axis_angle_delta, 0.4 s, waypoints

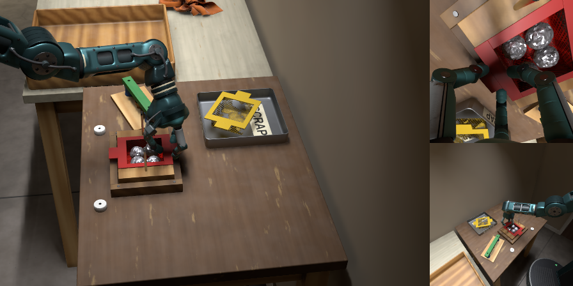R 576 -173 51, -2 2 -100, 6 100 2, 35, tips 0 -29 151, 16 9 152, -26 15 152. Base. Camera -142 -1124 1061, 52 56 -64, 75 -66 2

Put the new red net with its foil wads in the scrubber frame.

position: 0.0 0.0 -0.2; gripper: 2.0; thumb: 0.1 1.4 -0.5; index: -1.9 -1.2 -1.1; middle: 2.0 -0.6 -0.7
base: 0.0 0.0 0.0
